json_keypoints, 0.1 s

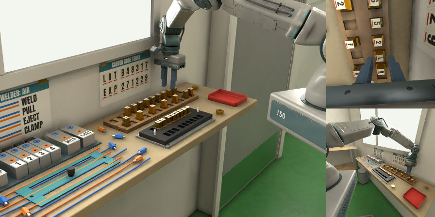R 264 -588 823, 1 0 -100, 48 -88 1, 29. Base. Camera 930 763 1329, -40 -84 -37, -91 42 3
{"arm": {"points": [263.5, -587.7, 943.3, 252.7, -566.6, 823.1, 276.1, -609.6, 823.4]}, "base": [0.0, 0.0, 0.000]}

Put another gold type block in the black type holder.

{"arm": {"points": [261.9, -586.6, 925.1, 251.1, -565.5, 805.0, 274.5, -608.5, 805.3]}}
